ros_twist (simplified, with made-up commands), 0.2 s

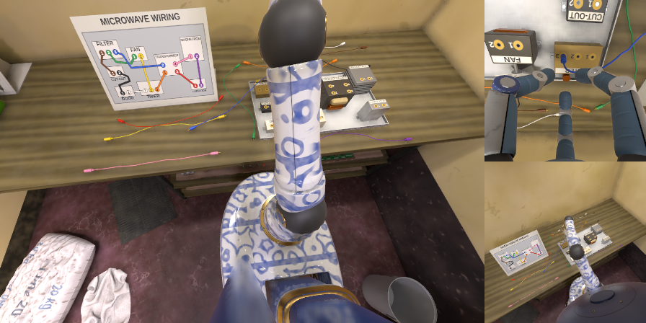R 568 -57 972, 1 6 -100, 44 90 6, 30, tips 0 -23 146, 20 12 146, -20 12 146. Base. Head -7 66. Camera -1 144 1454, 41 -5 -91, -12 -99 0

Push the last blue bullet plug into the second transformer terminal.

twist: {linear: {x: -0.001, y: 0.000, z: 0.052}, angular: {x: -0.04, y: 0.01, z: 0.00}}
gripper: {position: 0.030}
thumb: {thumb_x: 0.000, thumb_y: 0.000, thumb_z: 0.000}
index: {index_x: 0.000, index_y: 0.000, index_z: 0.000}
middle: {middle_x: 0.000, middle_y: 0.000, middle_z: 0.000}
cmd_vel: {linear: {x: 0.000, y: 0.000}, angular: {z: 0.00}}
head: {pan: 0.00, tilt: 0.00}
